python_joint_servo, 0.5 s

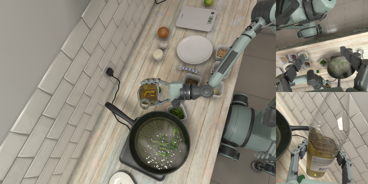R joints 136 3 -116 95 -132 56 65, 675 150 215, 95 24 -19, 30 -71 64, 75. L joints 9 147 44 94 -18 115 -137, 270 197 329, 0 0 -100, 0 100 0, 116. Torso joints 255. Camera 467 359 882, 33 -27 -91, -90 -38 -21
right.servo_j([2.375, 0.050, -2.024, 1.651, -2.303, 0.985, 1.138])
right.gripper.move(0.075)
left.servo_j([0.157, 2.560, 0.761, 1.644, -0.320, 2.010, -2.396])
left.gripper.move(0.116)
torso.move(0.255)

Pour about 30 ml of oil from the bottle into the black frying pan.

right.servo_j([2.434, -0.022, -2.108, 1.677, -2.387, 0.946, 0.967])
right.gripper.move(0.074)
left.servo_j([0.159, 2.559, 0.761, 1.648, -0.319, 2.007, -2.395])
torso.move(0.256)
